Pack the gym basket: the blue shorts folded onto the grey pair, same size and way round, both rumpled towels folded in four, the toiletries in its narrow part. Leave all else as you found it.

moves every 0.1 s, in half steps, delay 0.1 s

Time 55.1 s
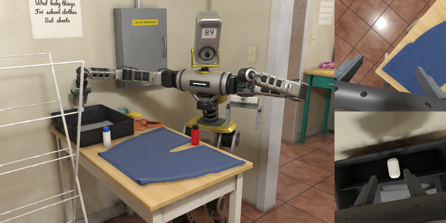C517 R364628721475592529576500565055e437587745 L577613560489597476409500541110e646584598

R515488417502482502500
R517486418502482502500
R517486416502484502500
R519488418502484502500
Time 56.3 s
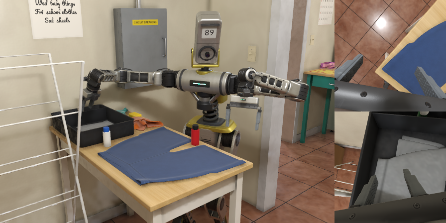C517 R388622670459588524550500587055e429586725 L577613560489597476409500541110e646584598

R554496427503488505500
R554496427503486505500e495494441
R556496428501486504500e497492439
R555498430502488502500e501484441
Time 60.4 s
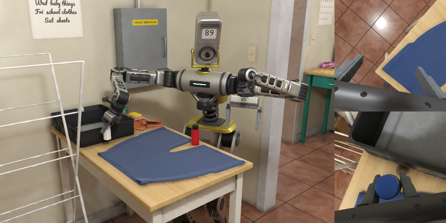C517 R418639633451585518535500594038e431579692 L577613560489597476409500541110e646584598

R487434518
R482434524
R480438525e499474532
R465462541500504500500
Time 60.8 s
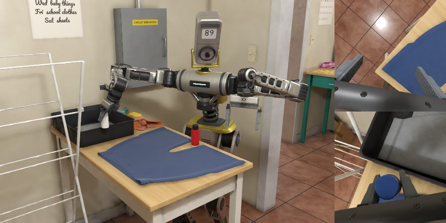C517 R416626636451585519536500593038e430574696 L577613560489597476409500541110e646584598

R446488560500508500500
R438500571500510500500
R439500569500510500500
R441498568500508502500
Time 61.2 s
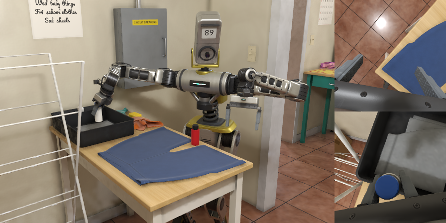C517 R406621648452585521540500592038e429574708 L577613560489597476409500541110e646584598

R441498570500508502500
R441500570500510500500
R439500569502510500500e505510543
R439500569502508500500e507510544
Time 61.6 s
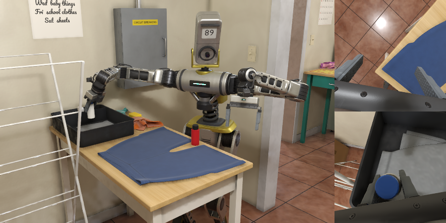C517 R392621663454585524546500589038e429579721 L577613560489597476409500541110e646584598

R441498570500508500500e508514542
R441500570500510502500e507512533
R441500568500510502500
R441498568500510500500
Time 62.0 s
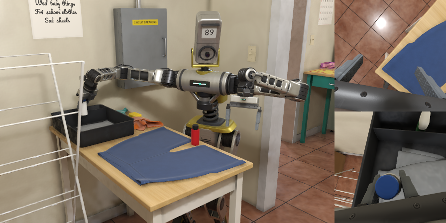C517 R377621680455585528553500585038e431581729 L577613560489597476409500541110e646584598

R443498570500510500500
R447500571500510500500
R454502572502512500500
R459502571502514502500
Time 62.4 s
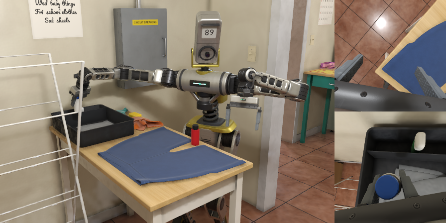C517 R366621694458585531559500581038e432583734 L577613560489597476409500541110e647584598

R459502571500516502500
R456502572500516500500
R457502570500514500500
R459502571500514502500
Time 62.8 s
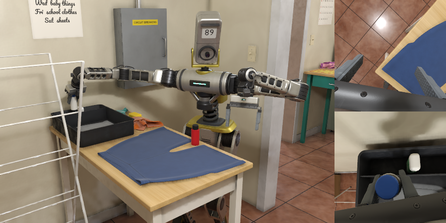C517 R355622711462585536569499573038e432584736 L577613560489597476409500541110e647584598

R462502565500514502500
R475500541
R492498513502502500500
hold
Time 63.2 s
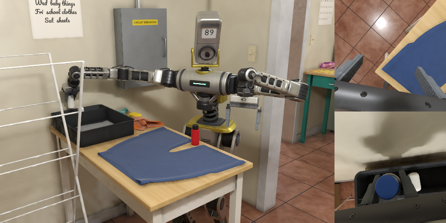C517 R349622723465585539574500567038e432584734 L577613560489597476409500541110e647584598

R502500498
hold
R500504500
R498528498
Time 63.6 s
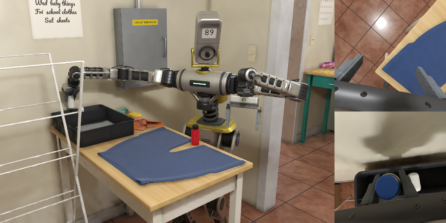C517 R349622722465585539574500567038e432584734 L577613560489597476409500541110e646584598

R498556498
R498568500
R500568500
R500566500
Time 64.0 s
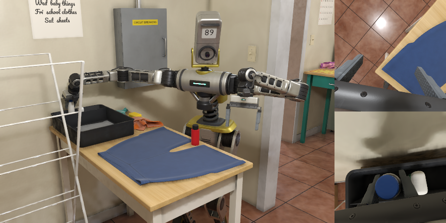C517 R348633722465585540574499567038e432585734 L577613560489597476409500541110e646584598

R500564498
R500548498
R500530500
R500520500e499496494 Le500500502
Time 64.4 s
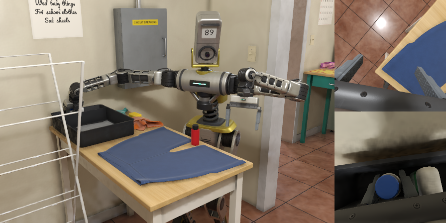C517 R348647722465585540574499567038e431588733 L577613560489597476409500541110e646584598

R500518500
R500510498
R500504500
hold
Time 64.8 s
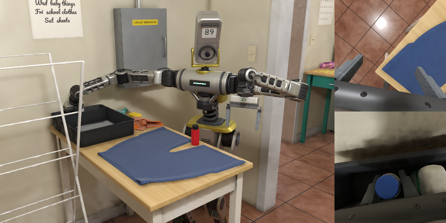C517 R348650722465585540574500567038e431587731 L577613560489597476409500541110e647584598

hold
R500500500500500500510
hold
hold
R500492500
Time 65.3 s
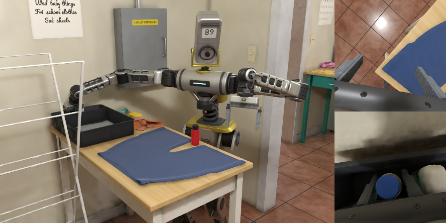C517 R348650722465585539574500567048e431587731 L577613560489597476409500541110e647584598

R505462495
R510430487
R512428486
R512440486
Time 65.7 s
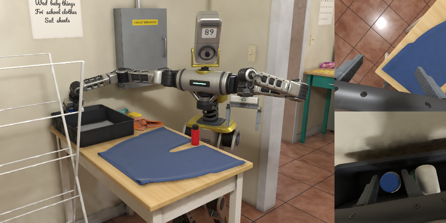C517 R349642721465585539574500567048e432586734 L577613560489597476409500541110e646584598

R514450486500500500500
R514454486
R507470491
hold
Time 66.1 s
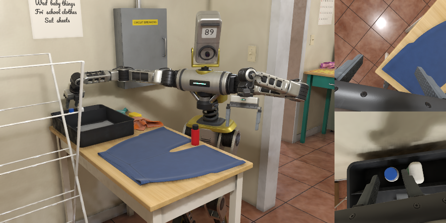C517 R352630718464585539574500567048e432585736 L577613560489597476409500541110e647584598

hold
hold
R521496469500486500510
R540492439498472500500
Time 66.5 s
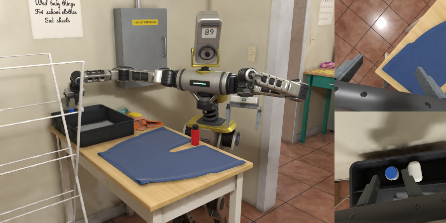C517 R353628717464585539574500567048e432585735 L577613560489597476409500541110e646584598

R548490428498466500500
R548492428500466498500
R548492428500466498500
R548492428498466498500
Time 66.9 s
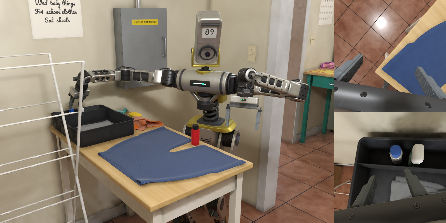C517 R362627703457585529556500583058e434586740 L577613560489597476409500541110e647584598

R547492430498466498500
R546492428500466498500
R548492426500466498500
R548492426498466498500
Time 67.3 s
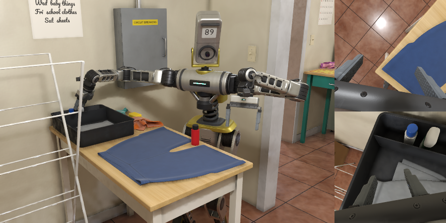C517 R373625687451586517533500594058e434586740 L577613560489597476409500541110e647584598

R548492428498466498500
R549492431498466498500
R552492437500466498500
R555494444500466500500
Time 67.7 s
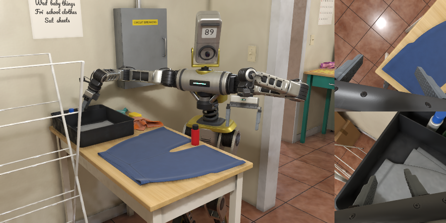C517 R382623673450586505511500599058e433585738 L577613560489597476409500541110e647584598

R557496446500466500500
R559496448500466500500
R559496448500466498500e500490490
R559496448500464498500e498486488
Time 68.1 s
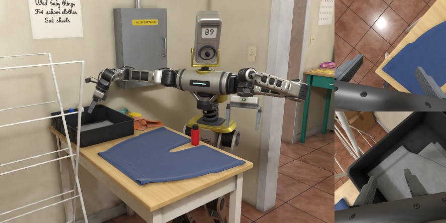C517 R396622660450586491481500598058e432585736 L577613560489597476409500541110e647584598

R559494448498466500500e497488483
R561494449498466500500e496488485
R561494449500466500500
R558496450500466500500
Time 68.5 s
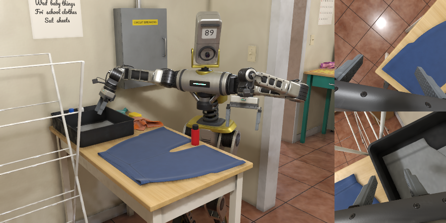C517 R410621648455586478456500590058e431582732 L577613560489597476409500541110e646584598

R561498449500466500500
R561496449500466500500
R561496449500466498500
R560496451500466498500
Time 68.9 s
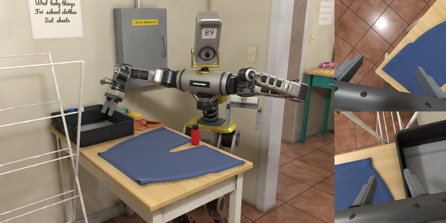C517 R423620637462586467435500576058e430579726 L577613560489597476409500541110e646584598

R560496451500466500500e497478465
R558494452500468500500
R535496471500480500500
R511500492
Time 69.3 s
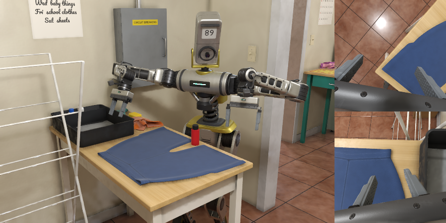C517 R436619627471587459418500557058e429574718 L577613560489597476409500541110e646584598

R500500500
hold
R503500496500498500500
R525498480500484500500
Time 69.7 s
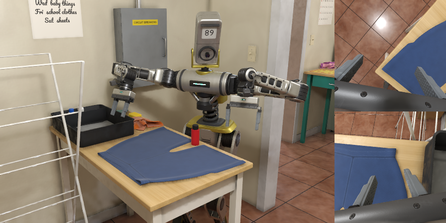C517 R438618625473587458416500554058e429574717 L577613560489597476409500541110e646584598

R551496461500472500500
R562496451500466500500
R562496453500466500500
R563498471498466500500
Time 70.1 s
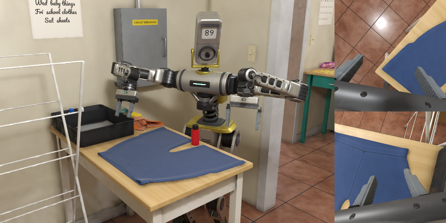C517 R447618618480587454408499539058e429572710 L577613560489597476409500541110e646584598

R568504494496466499500
R568506504496466499500e500498500
R568504504496466497500e500496498
R568504502498466498500e499500492
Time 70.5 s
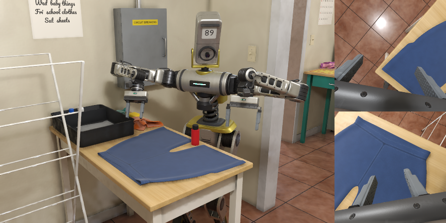C517 R459618615491586449401500517058e430572706 L577613560489597476409500541110e646584598

R568506504498466500500e500500488
R568506504496466499500e502498486
R570506505496466499500
R568506506498464500500
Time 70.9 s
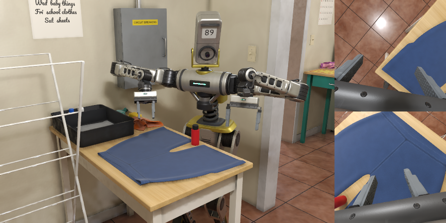C517 R476619616507585447401501488058e430571704 L577613560489597476409500541110e646584598

R568506506498464498500
R568506506496466497500
R568504504496466499500
R568506506498466500500
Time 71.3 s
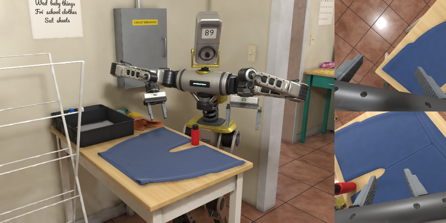C517 R489621618520584449406501465058e430572699 L577613560489597476409500541110e646584598

R568506506498466500500
R568506506496466499500e510494463
R567506510496466497500
R569508523498468498500
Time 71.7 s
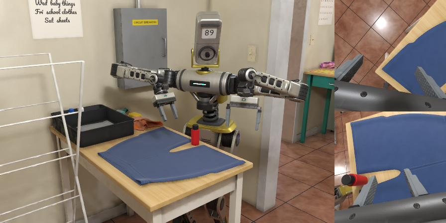C517 R506622619534582455420500439058e432571690 L577613560489597476409500541110e646584598

R569512535498470498500
R568516543500470500500
R568516545500470500500
R570516543498468498500e519500458
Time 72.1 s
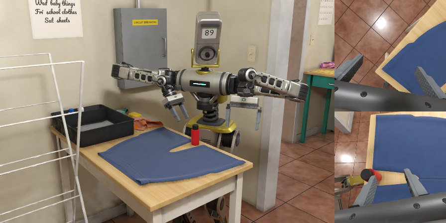C517 R519624625544581462435500424058e435572683 L577613560489597476409500541110e646584598

R565514540498470498500
R538508526
R513502510500494500500
R500500500
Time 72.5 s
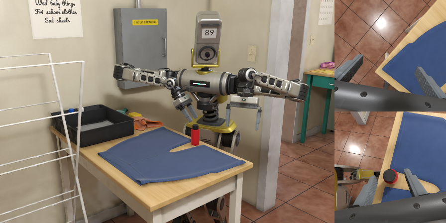C517 R534627634551581472453499412058e439572675 L577613560489597476409500541110e646584598

hold
R500504498
R506524499502502498500
R510548498
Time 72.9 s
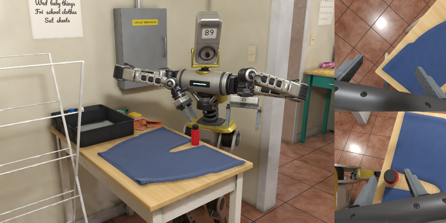C517 R534627634552581472454499411058e439572674 L577613560489597476409500541110e646584598

R513558494
R513556494
R511550496
R509544495
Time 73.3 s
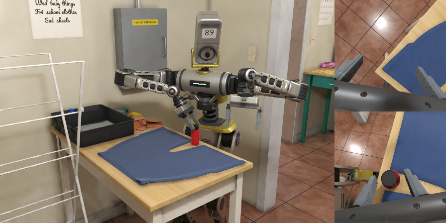C517 R537639633552581473453501412058e441580669 L577613560489597476409500541110e646584598

R509540497
R509536497e510522485
R507522497
R502506498
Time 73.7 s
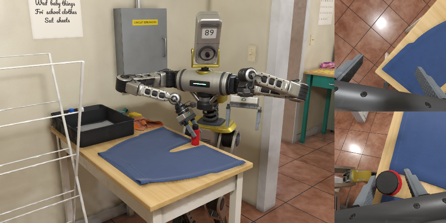C517 R539648633552581473453501412058e442586666 L577613560489597476409500541110e646584598

hold
hold
R500500500500500500496
hold
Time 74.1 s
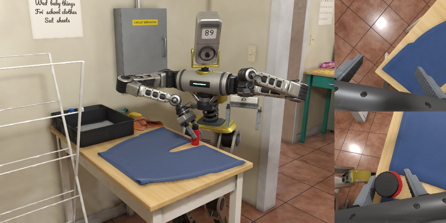C517 R539649633552581473453500412058e443587665 L577613560489597476409500541110e646584598

R500500500500500500496
R500500500500500500496
R500500500500500500496
R500500500500500500496
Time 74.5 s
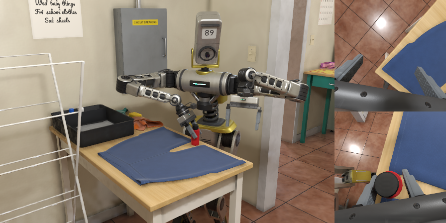C517 R539649633552581473453500412048e443587665 L577613560489597476409500541110e646584598

R500500500500500500496
R500500500500500500496
R500500500500500500496
R500500500500500500496
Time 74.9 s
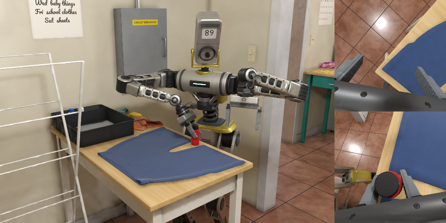C517 R539649633552581473453500412042e443587665 L577613560489597476409500541110e646584598

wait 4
R496476499
R494452497
R495440495
R491442495500502500500
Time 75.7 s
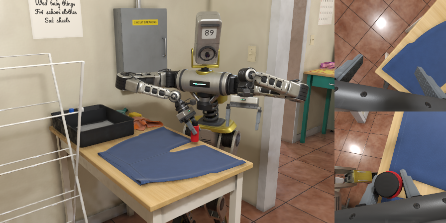C517 R538642632552581473453500412042e442583666 L577613560489597476409500541110e646584598

R465448480500512500500
R438454466500524500500
R426456458500530500500
R424456458500530500500e477476555
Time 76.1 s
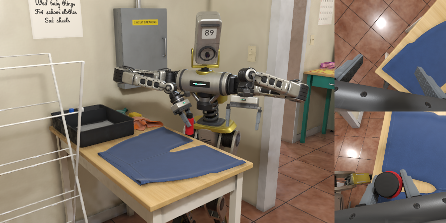C517 R529631627548581467443500418042e438575674 L577613560489597476409500541110e646584598

R423458460500530500500e482478552
R423460462500532500500
R425472474500532500500
R429486487500534502500
